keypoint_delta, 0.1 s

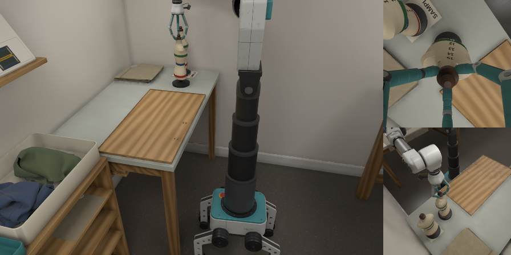R -94 537 1853, 0 100 1, 7 1 -100, 27, tips 0 -19 198, 19 9 199, -17 10 199. Base. Camera 1652, -1 55 84, 100 3 0

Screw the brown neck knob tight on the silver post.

R501502500509500482489499513t500526490i460488483m533476483 B500500500
